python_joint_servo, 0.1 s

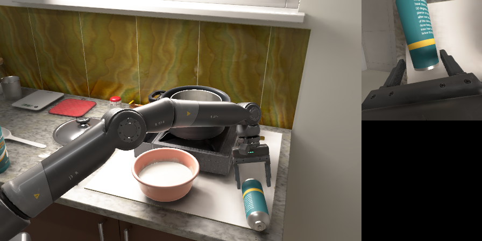R joints -20 63 -23 42 -3 82 125, 816 73 905, -2 -40 -92, -89 42 -16, 82. Camera 285 -625 1568, 33 82 -46, 93 -37 1
arm.servo_j([-0.347, 1.104, -0.408, 0.726, -0.044, 1.429, 2.189])
arm.gripper.move(0.082)

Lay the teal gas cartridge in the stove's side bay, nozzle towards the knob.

arm.servo_j([-0.353, 1.118, -0.407, 0.753, -0.041, 1.390, 2.201])
